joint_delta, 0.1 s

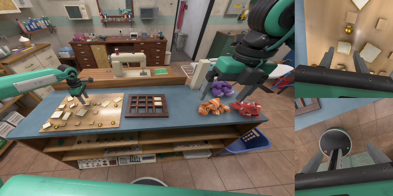R joints 120 54 -83 126 -56 104 -103, 385 -217 315, 0 0 -100, 0 -100 0, 110. L joints 104 66 -112 93 -85 80 -55, 589 463 59, 0 0 -100, -99 -15 0, 49. Torso joints 595. Base. Camera 137 6 531, 72 5 -69, 6 -100 0

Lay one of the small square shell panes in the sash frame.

L488499498497496488504500 B500500500
